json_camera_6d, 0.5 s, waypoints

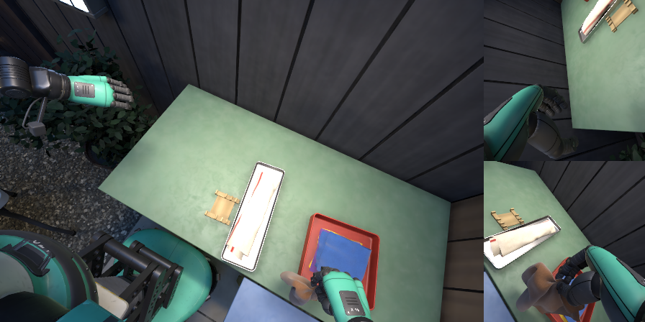R 176 291 502, -6 43 90, 5 -90 44, 0, tips 15 41 123, 24 54 125, 6 53 124, -10 43 56, -22 41 51. L -372 -166 648, -6 -7 100, -100 -1 -6, 52, tips 15 -14 124, 21 -80 125, 4 -80 125, -13 -81 121, -27 -83 109. Base. Camera 1560, 5 -43 -90
{"right": {"position": [0.176, 0.291, 0.502], "rotation": [-0.997, -0.075, -0.031, 0.054, -0.898, 0.436], "gripper": 0.000, "thumb": [0.015, 0.041, 0.123], "index": [0.024, 0.054, 0.125], "middle": [0.006, 0.053, 0.124], "ring": [-0.010, 0.043, 0.056], "little": [-0.022, 0.041, 0.051]}, "left": {"position": [-0.372, -0.166, 0.648], "rotation": [-0.015, 0.998, 0.068, -0.998, -0.011, -0.063], "gripper": 0.052, "thumb": [0.015, -0.014, 0.124], "index": [0.021, -0.080, 0.125], "middle": [0.004, -0.080, 0.125], "ring": [-0.013, -0.081, 0.121], "little": [-0.027, -0.083, 0.109]}, "base": [0.000, 0.000, 0.000]}

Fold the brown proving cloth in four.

{"right": {"position": [0.232, 0.353, 0.502], "rotation": [-0.986, -0.165, 0.013, 0.154, -0.884, 0.442], "gripper": 0.000, "thumb": [0.017, 0.052, 0.119], "index": [0.022, 0.048, 0.123], "middle": [0.006, 0.048, 0.122], "ring": [-0.011, 0.042, 0.057], "little": [-0.022, 0.041, 0.051]}, "left": {"position": [-0.372, -0.167, 0.648], "rotation": [-0.021, 0.998, 0.059, -0.998, -0.018, -0.054], "gripper": 0.051, "thumb": [0.015, -0.014, 0.124], "index": [0.021, -0.080, 0.125], "middle": [0.004, -0.080, 0.125], "ring": [-0.013, -0.080, 0.121], "little": [-0.027, -0.082, 0.109]}, "base": [0.000, 0.000, 0.000]}
